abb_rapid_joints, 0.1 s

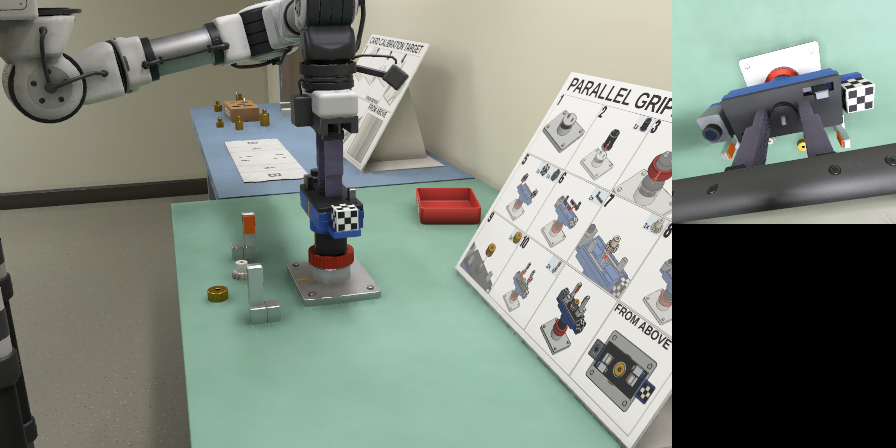R joints -4 99 80 107 78 97 87, 541 -361 138, 0 0 -100, -20 -98 0, 32. Torso joints 567. Base. Camera 178 -1156 367, 40 86 -31, 90 -43 -2
MoveAbsJ [-4.5,99.2,79.8,107.2,78.1,96.8,87.2], vmax, fine, tool0;
g_MoveTo 31.7;
Set_torso [567.0];
Set_base [0.0,0.0,0.0];

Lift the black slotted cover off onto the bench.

MoveAbsJ [-4.5,99.2,79.8,107.2,78.1,96.8,87.1], vmax, fine, tool0;
g_MoveTo 0.0;
Set_base [0.1,0.0,0.0];
